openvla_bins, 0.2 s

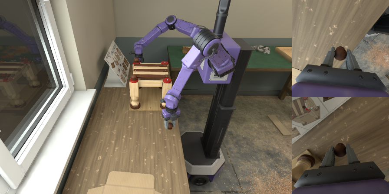R -64 -257 1719, -1 80 60, 39 -55 74, 37. L 144 171 1130, 1 80 60, 95 -20 25, 36. Base. Camera 897, 0 -80 -60

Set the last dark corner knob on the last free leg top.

138 123 114 128 94 103 61 128 128 128 128 128 128 62 128 128 128
